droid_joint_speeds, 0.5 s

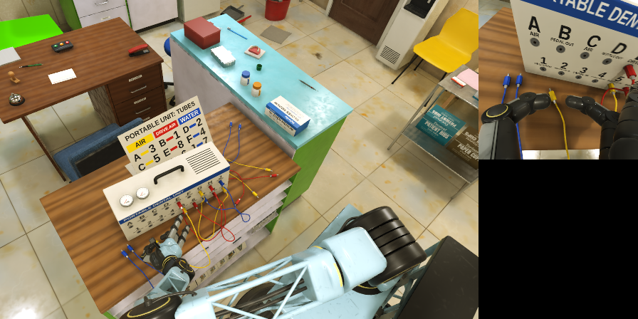R joints -69 86 -26 108 51 -34 112, 633 268 79, 78 -18 -61, -10 -98 17, 24, tips 0 -25 158, 30 125 156, 0 22 160, -30 124 158. Torso joints 900. Base. Camera 147 449 1303, 36 -47 -80, -70 -71 9

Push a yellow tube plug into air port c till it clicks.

[0.02, 0.10, 0.00, -0.12, 0.01, 0.01, 0.00, 0.85, 0.000, 0.000, 0.000, 0.000, 0.000, 0.000, 0.000, 0.000, 0.000, 0.000, 0.000, 0.000, 0.003, 0.000, 0.000, 0.002]
